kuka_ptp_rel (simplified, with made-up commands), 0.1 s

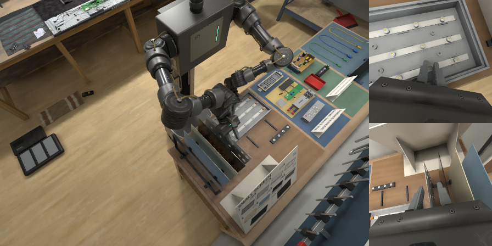R joints 103 27 -113 122 -71 -41 3, 577 -193 244, 67 0 -74, 0 -100 0, 34. L joints 74 6 -122 117 -58 -61 -15, 404 30 34, 48 -25 -84, -47 -88 -1, 13. Torso joints 855. Base. Camera 689 -577 1121, -36 26 -90, 64 77 -3

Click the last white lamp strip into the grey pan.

R: PTP_REL {A1 -0.11, A2 0.06, A3 0.06, A4 -0.33, A5 0.25, A6 0.09, A7 -0.47}
L: PTP_REL {A1 -0.43, A2 0.40, A3 -0.41, A4 -0.71, A5 2.25, A6 -0.12, A7 -2.32}
L: GRIP(10.4)
